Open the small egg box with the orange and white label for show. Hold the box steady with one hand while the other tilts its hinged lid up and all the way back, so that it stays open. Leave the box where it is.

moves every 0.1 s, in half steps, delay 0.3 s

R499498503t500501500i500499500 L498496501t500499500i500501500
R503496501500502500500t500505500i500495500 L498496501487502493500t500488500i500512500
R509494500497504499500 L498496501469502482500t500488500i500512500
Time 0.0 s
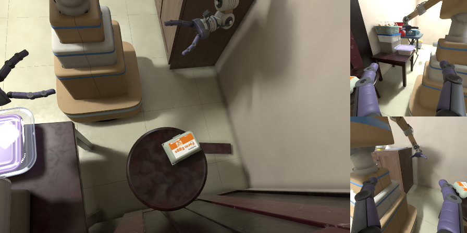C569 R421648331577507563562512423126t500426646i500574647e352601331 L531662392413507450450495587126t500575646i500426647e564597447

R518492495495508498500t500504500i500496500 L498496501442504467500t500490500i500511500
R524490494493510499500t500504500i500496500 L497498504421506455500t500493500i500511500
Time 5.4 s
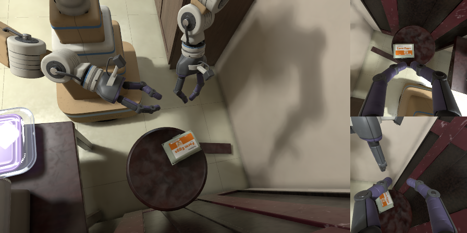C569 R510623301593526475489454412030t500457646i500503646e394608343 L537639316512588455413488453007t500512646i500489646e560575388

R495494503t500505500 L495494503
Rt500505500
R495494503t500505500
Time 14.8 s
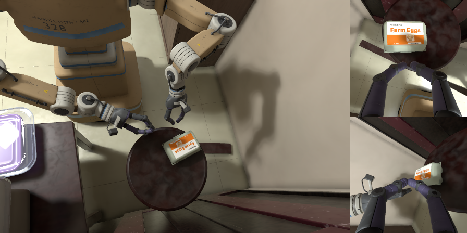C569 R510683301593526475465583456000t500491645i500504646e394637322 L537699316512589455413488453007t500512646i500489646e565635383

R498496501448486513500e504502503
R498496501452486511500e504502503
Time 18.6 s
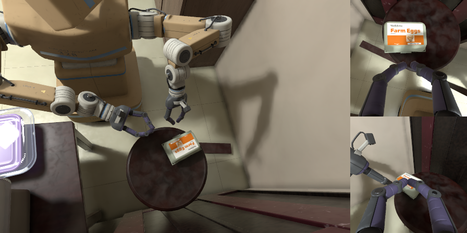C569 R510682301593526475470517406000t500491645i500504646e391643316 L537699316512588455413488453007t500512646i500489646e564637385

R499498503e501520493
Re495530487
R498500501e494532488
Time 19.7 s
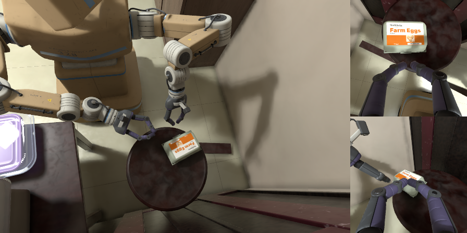C569 R512692300593525475470519406000t500491645i500504646e392654314 L537700316512588455413488453007t500512646i500489646e564635385

R517558494501500497500 L498508496
R517556494503500496500 L501510497501498502500
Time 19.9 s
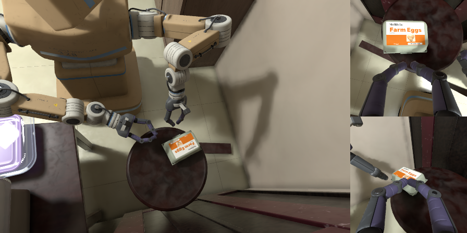C569 R514697299594525475470520407000t500491645i500504646e395659314 L537702315512588455413488453007t500512646i500489646e564636384

R517550494 L501508497
R515544494502500499500 L499504498
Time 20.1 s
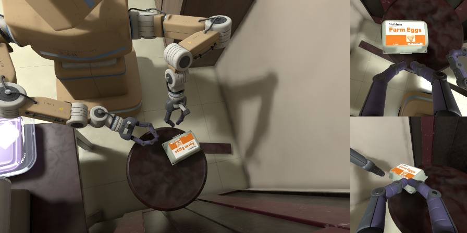C569 R517705298594524476471520407000t500491645i500504646e397665314 L537703315512588455413488453007t500512646i500489646e564637384

R513536495502500499500 L499504498
R512530496501500497500
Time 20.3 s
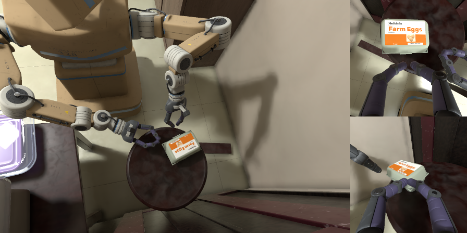C569 R518710297594524476471521407000t500491645i500504646e399670316 L537704314512589455413488452007t500512646i500489646e564637384

R510522497501500497500e514540518 L500502500
R506512499e507534514 L498500501
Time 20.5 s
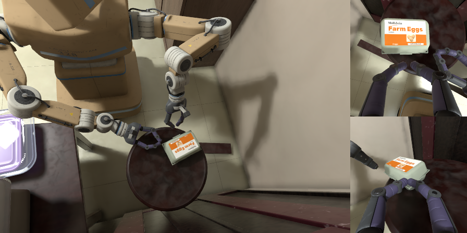C569 R520716296594523476471522407000t500491645i500504646e402675318 L537705314512589455413488452007t500512646i500489646e564638383

R500506500e505518509
hold
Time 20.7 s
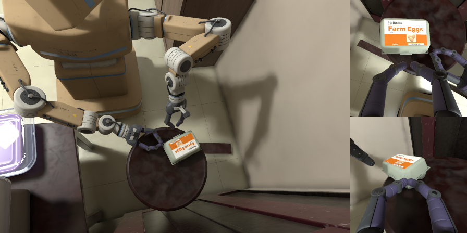C569 R522719296595523477472523407000t500491645i500504646e404678320 L538706314512589455413488452007t500512646i500489646e564638383

hold
hold
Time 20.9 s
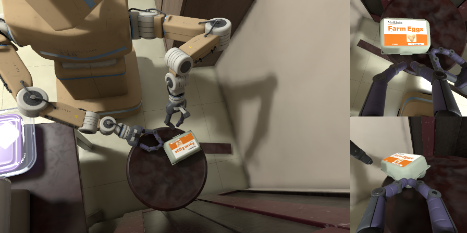C569 R523720295595523477472523407000t500491645i500504646e405682321 L538706314512589455413488452007t500512646i500489646e564638383

R499496503
R501500502
R501502502e504518507
R499504503e501520506
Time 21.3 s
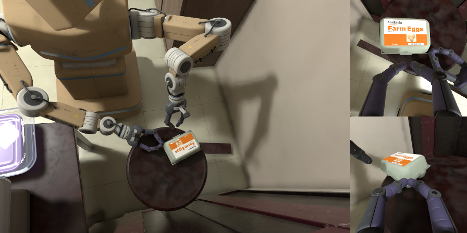C569 R523721295595522477472523407000t500491645i500504646e405682321 L538706314512589455413488452007t500512646i500489646e564638383

R498502501e503516505
Ri500495499
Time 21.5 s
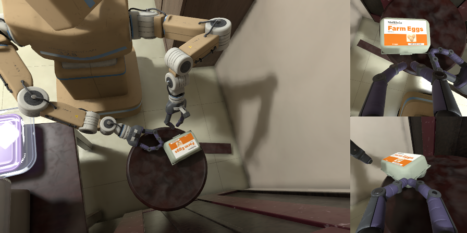C569 R523721295595523477471523407000t500491645i500504646e405683322 L538706314512589455413488452007t500512646i500489646e564638383

R498500501
R498500501
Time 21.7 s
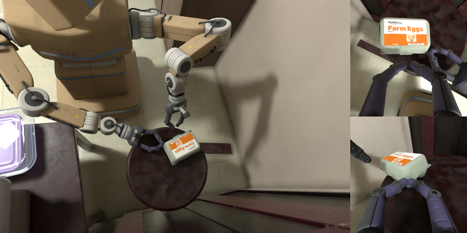C569 R523722295595522477471523407000t500491645i500504646e405684322 L538706314512589455413488452007t500512646i500489646e564638383

R498496501
Rt500506498i500492496
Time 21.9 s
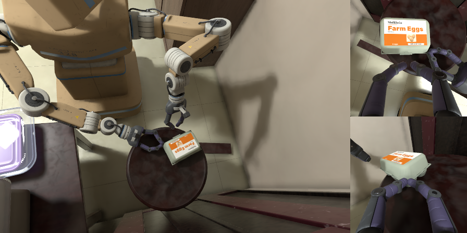C569 R523722295595522477471523407000t500491645i500504646e405685322 L538706314512589455413488452007t500512646i500489646e564638383

Ri500491496
hold
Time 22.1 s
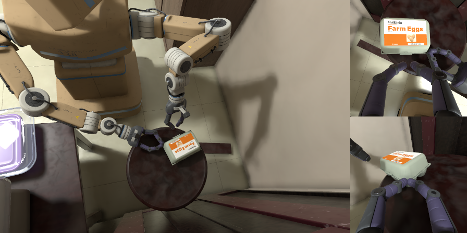C569 R523722295595522477472523407000t500490645i500504646e405685322 L538706314512589455413488452007t500512646i500489646e564638383

Rt500506498
hold
hold
Rt500507498i500490496
R499498503
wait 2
R498500501
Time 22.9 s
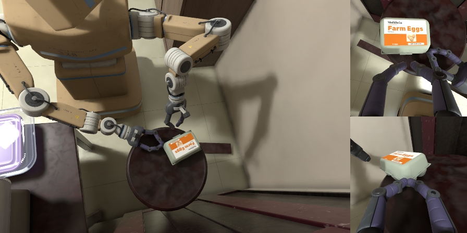C569 R523722295595522477471523407000t500491646i500503647e405685322 L538706314512589455413488452007t500512646i500489646e564638383

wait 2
L500518500
L499540498499498498500
L502556495
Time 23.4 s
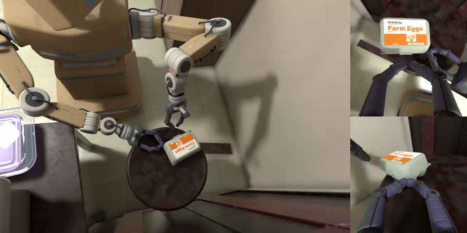C569 R523722295595522477472523407000t500491646i500503647e405685322 L538706314512589455413488452007t500512646i500489646e564638383

L503558492
R499498503 L504554491
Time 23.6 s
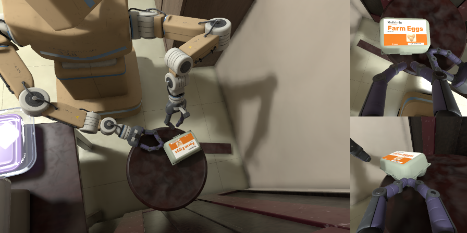C569 R523722295595522477472523407000t500491646i500503647e405685322 L538707314512589455413488452007t500512646i500489646e565639383

L506544490
L507530487
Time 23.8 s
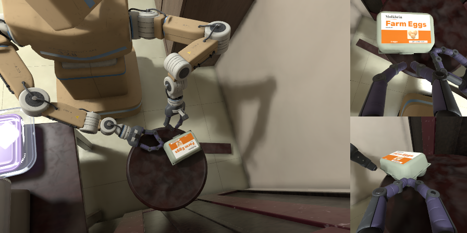C569 R523722295595522477472523407000t500491646i500503647e405685322 L538712313513589455414488451007t500512646i500489646e565642381

L509518486
L505506488
